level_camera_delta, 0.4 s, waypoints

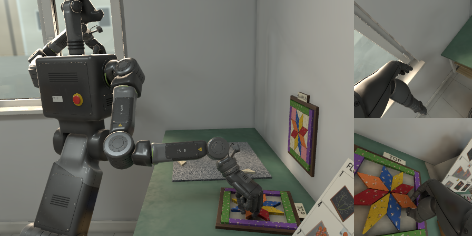R 204 500 796, -1 100 0, 81 0 -59, 10, tips 15 28 124, 15 61 125, 6 44 71, -10 41 63, -21 39 57. L -429 48 1608, 0 100 0, -39 0 -92, 96, tips 15 12 123, 21 -106 124, 4 -106 125, -13 -107 122, -28 -104 102. Base. Camera 527, -1 23 97, 100 4 0

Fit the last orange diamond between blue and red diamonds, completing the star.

R501504501500499500490t500503500i500498499m500500499r500500500l500500499 L500500500500500500500 B500500500
